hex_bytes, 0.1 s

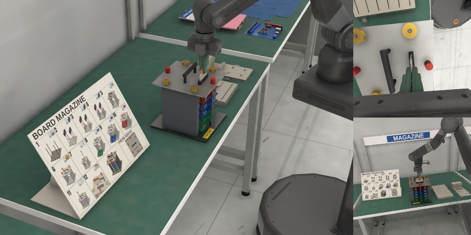R 96 864 1605, -1 100 0, 89 0 -45, 0. Base. Camera 1906, 0 55 83, 100 0 0

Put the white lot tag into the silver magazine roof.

8007FF804800800800D0B800800800
